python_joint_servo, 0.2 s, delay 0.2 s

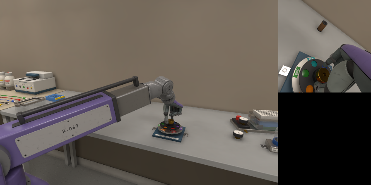R joints 33 100 119 12 -66 -21, 654 -333 68, -1 0 -100, 97 -24 -1, 21, tips 15 19 122, 15 76 123, 6 34 82, -8 31 78, -18 32 69. Torso joints 516. Base. Camera -132 -501 431, 88 38 -27, 40 -92 0
arm.servo_j([0.575, 1.745, 0.119, 0.208, -1.143, -0.360])
arm.gripper.move(0.021)
arm.move_thumb(0.015, 0.019, 0.122)
arm.move_index(0.015, 0.076, 0.123)
arm.move_middle(0.006, 0.034, 0.082)
arm.move_ring(-0.008, 0.031, 0.078)
arm.move_little(-0.018, 0.032, 0.069)
torso.move(0.516)
base.move(0.000, 0.000, 0.000)

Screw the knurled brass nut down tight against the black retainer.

arm.servo_j([0.662, 1.728, 0.184, 0.593, -1.482, -1.177])
arm.move_thumb(0.016, 0.020, 0.122)
arm.move_middle(0.007, 0.036, 0.086)
arm.move_little(-0.018, 0.032, 0.070)
